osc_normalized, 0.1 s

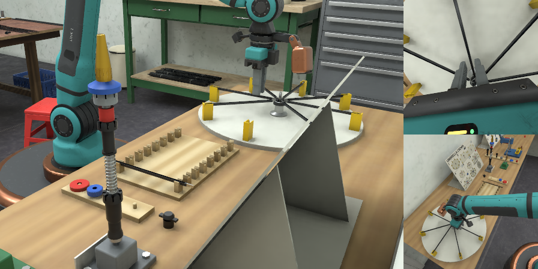R 640 268 65, 0 0 -100, -29 96 0, 18. Camera 1351 -613 403, -67 63 -39, 68 73 2

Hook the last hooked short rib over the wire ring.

[0.050, -0.135, 0.060, 0.000, 0.000, 0.000, 0.67]
